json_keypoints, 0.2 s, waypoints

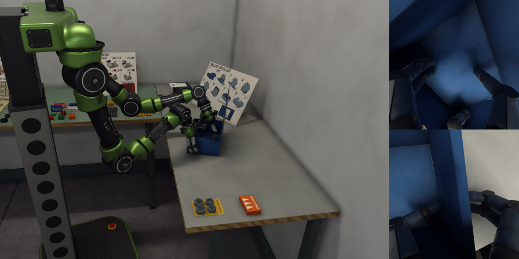R 561 -104 817, 22 -29 -93, -58 -81 12, 40, tips 0 -29 130, 12 28 131, -12 28 130. L 669 7 819, 0 1 -100, 37 -93 0, 71, tips 0 45 146, 12 -43 147, -12 -44 147. Base. Camera -28 -1274 1613, 39 80 -46, 91 -42 4
{"right": {"points": [534.9, -68.9, 928.4, 578.3, -80.0, 813.1, 543.8, -128.1, 820.2], "thumb": [0.0, -28.6, 129.5], "index": [11.5, 28.4, 130.7], "middle": [-11.5, 27.8, 130.3]}, "left": {"points": [669.2, 6.4, 939.2, 686.6, -35.4, 819.0, 652.3, 49.3, 819.4], "thumb": [0.0, 45.0, 145.7], "index": [11.5, -43.2, 146.5], "middle": [-11.5, -43.5, 146.5]}, "base": [0.0, 0.0, 0.000]}

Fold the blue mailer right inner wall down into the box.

{"right": {"points": [534.8, -73.2, 924.9, 576.4, -86.3, 809.9, 544.9, -130.4, 816.4], "thumb": [0.0, -28.0, 129.0], "index": [11.5, 24.2, 130.1], "middle": [-11.5, 22.8, 130.3]}, "left": {"points": [668.4, 7.0, 919.8, 684.7, -33.3, 799.3, 650.8, 50.0, 800.4], "thumb": [0.0, 47.2, 146.4], "index": [11.5, -40.2, 146.7], "middle": [-11.5, -41.5, 147.5]}}
